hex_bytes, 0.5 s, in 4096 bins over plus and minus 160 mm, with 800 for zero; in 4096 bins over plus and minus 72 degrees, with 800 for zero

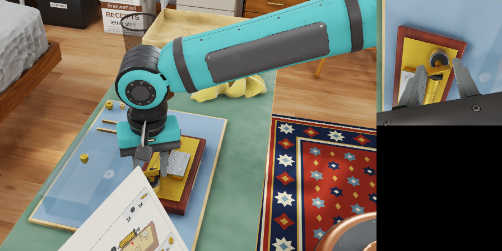R -61 571 530, 1 100 0, -97 1 -23, 39. Camera 662, 1 65 76, 100 -2 0

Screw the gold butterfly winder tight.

7FE8037FF7FA80116DA57
